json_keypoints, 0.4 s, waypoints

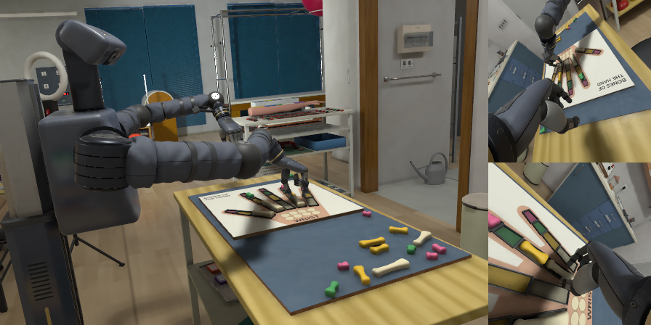R 642 86 53, -2 -19 -98, 99 -16 1, 16, tips 16 25 124, 16 68 125, 7 44 65, -10 42 58, -22 40 52. L 520 410 162, 0 0 -100, -24 97 0, 20, tips 15 -23 125, 15 -71 126, 7 -44 74, -10 -41 66, -21 -39 60. Base. Camera 86 -1029 463, 31 92 -23, 94 -34 -8
{"right": {"points": [644.3, 109.3, 170.3, 624.0, 89.3, 52.3, 659.3, 83.5, 52.7], "thumb": [15.8, 25.3, 124.1], "index": [16.1, 67.7, 125.0], "middle": [6.6, 44.5, 64.9], "ring": [-10.4, 41.7, 57.9], "little": [-22.0, 40.2, 52.0]}, "left": {"points": [520.0, 410.1, 282.4, 515.4, 429.5, 162.4, 525.1, 391.0, 162.4], "thumb": [14.7, -22.5, 124.5], "index": [15.1, -71.0, 126.0], "middle": [6.7, -43.6, 73.5], "ring": [-9.9, -40.5, 66.0], "little": [-21.1, -38.8, 59.8]}, "base": [0.0, 0.0, 0.000]}

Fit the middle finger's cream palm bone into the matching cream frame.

{"right": {"points": [641.2, 77.0, 191.7, 621.2, 55.1, 73.8, 660.2, 53.5, 74.0], "thumb": [14.8, 22.9, 124.1], "index": [15.3, 70.4, 125.0], "middle": [6.6, 44.1, 73.2], "ring": [-10.4, 40.3, 65.8], "little": [-21.5, 39.1, 57.2]}, "left": {"points": [519.9, 410.1, 281.9, 515.3, 429.5, 162.0, 524.9, 391.0, 161.9], "thumb": [14.9, -22.2, 124.5], "index": [14.3, -71.5, 125.8], "middle": [6.6, -43.2, 73.3], "ring": [-9.9, -40.2, 65.5], "little": [-20.9, -38.7, 59.7]}}
